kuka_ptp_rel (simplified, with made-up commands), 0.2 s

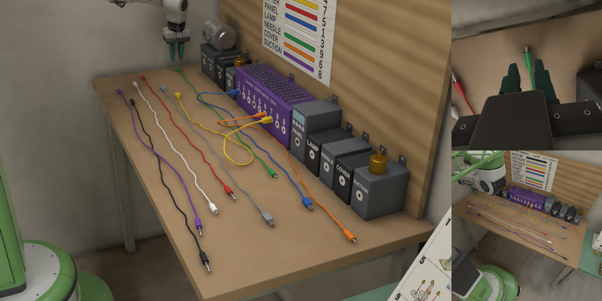R joints -82 72 96 36 -75 -65 -50, 659 580 901, 0 19 -98, 100 1 0, 24. Torso joints 552. Base. Camera 121 -1336 1553, 32 82 -48, 93 -37 -2

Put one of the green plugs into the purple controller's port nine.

PTP_REL {A1 1.34, A2 -1.91, A3 -0.60, A4 -2.89, A5 0.54, A6 1.73, A7 1.54}
